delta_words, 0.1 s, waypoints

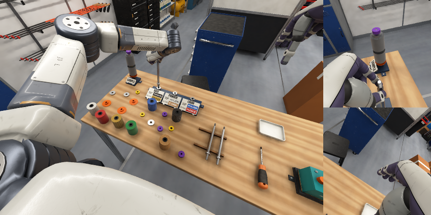R 361 190 373, 0 100 0, 43 0 90, 96, tips 15 -12 123, 21 106 124, 4 106 125, -13 107 122, -28 104 102. L -23 399 666, 16 88 46, 94 1 -33, 0, tips 15 -36 124, 16 -56 125, 7 -45 63, -10 -43 55, -22 -42 51. Base. Head 25 51. Camera 645, 0 78 63, 100 0 0

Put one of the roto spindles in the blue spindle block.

R right 0 L up 2 open 1t502486495i502515494m500500500r500500500l500500500
